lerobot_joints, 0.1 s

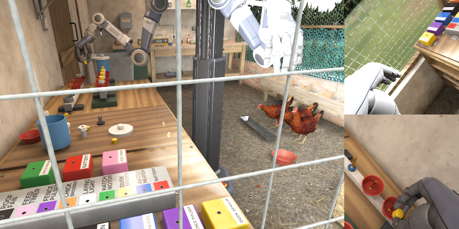R joints 24 26 25 105 11 -98 -32, 426 -446 1041, 0 1 -100, 97 -24 0, 10, tips 15 34 124, 24 59 125, 6 59 125, -10 42 56, -22 42 51. L joints 100 45 -48 109 38 -97 10, 322 552 1110, 0 0 -100, -77 -64 0, 96, tips 15 12 123, 21 -106 124, 4 -106 125, -13 -107 122, -28 -104 102. Torso joints 704. Base. Camera 953 811 1221, -64 -67 -38, -72 69 -2
{"right_j1.pos": 24.1, "right_j2.pos": 25.8, "right_j3.pos": 25.4, "right_j4.pos": 105.5, "right_j5.pos": 10.9, "right_j6.pos": -98.4, "right_j7.pos": -31.8, "right_grip.pos": 11, "right_thumb_x.pos": 14.6, "right_thumb_y.pos": 33.8, "right_thumb_z.pos": 123.8, "right_index_x.pos": 23.8, "right_index_y.pos": 59.1, "right_index_z.pos": 125.4, "right_middle_x.pos": 6.0, "right_middle_y.pos": 59.4, "right_middle_z.pos": 124.8, "right_ring_x.pos": -9.7, "right_ring_y.pos": 42.5, "right_ring_z.pos": 55.9, "right_little_x.pos": -21.9, "right_little_y.pos": 41.8, "right_little_z.pos": 50.5, "left_j1.pos": 100.2, "left_j2.pos": 45.2, "left_j3.pos": -48.1, "left_j4.pos": 109.3, "left_j5.pos": 38.2, "left_j6.pos": -96.5, "left_j7.pos": 9.6, "left_grip.pos": 100, "left_thumb_x.pos": 15.0, "left_thumb_y.pos": 12.0, "left_thumb_z.pos": 123.1, "left_index_x.pos": 21.1, "left_index_y.pos": -105.7, "left_index_z.pos": 124.2, "left_middle_x.pos": 4.0, "left_middle_y.pos": -106.2, "left_middle_z.pos": 125.3, "left_ring_x.pos": -12.5, "left_ring_y.pos": -106.9, "left_ring_z.pos": 121.5, "left_little_x.pos": -28.1, "left_little_y.pos": -104.4, "left_little_z.pos": 102.2, "t1.pos": 704.1, "forward.pos": 0.0, "left.pos": 0.0, "turn_left.pos": 0.0}

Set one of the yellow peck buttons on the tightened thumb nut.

{"right_j1.pos": 28.6, "right_j2.pos": 30.7, "right_j3.pos": 26.7, "right_j4.pos": 95.9, "right_j5.pos": 5.3, "right_j6.pos": -91.6, "right_j7.pos": -30.1, "right_grip.pos": 0, "right_thumb_x.pos": 15.2, "right_thumb_y.pos": 43.7, "right_thumb_z.pos": 120.8, "right_index_x.pos": 22.7, "right_index_y.pos": 53.8, "right_index_z.pos": 123.1, "right_middle_x.pos": 5.6, "right_middle_y.pos": 55.3, "right_middle_z.pos": 122.9, "right_ring_x.pos": -9.8, "right_ring_y.pos": 41.9, "right_ring_z.pos": 56.4, "right_little_x.pos": -21.3, "right_little_y.pos": 41.0, "right_little_z.pos": 51.0, "left_j1.pos": 100.2, "left_j2.pos": 45.2, "left_j3.pos": -48.1, "left_j4.pos": 109.3, "left_j5.pos": 38.2, "left_j6.pos": -96.5, "left_j7.pos": 9.6, "left_grip.pos": 100, "left_thumb_x.pos": 15.0, "left_thumb_y.pos": 12.0, "left_thumb_z.pos": 123.1, "left_index_x.pos": 21.1, "left_index_y.pos": -105.7, "left_index_z.pos": 124.2, "left_middle_x.pos": 4.0, "left_middle_y.pos": -106.2, "left_middle_z.pos": 125.3, "left_ring_x.pos": -12.5, "left_ring_y.pos": -106.9, "left_ring_z.pos": 121.5, "left_little_x.pos": -28.1, "left_little_y.pos": -104.4, "left_little_z.pos": 102.2, "t1.pos": 704.1, "forward.pos": 0.0, "left.pos": 0.0, "turn_left.pos": 0.0}
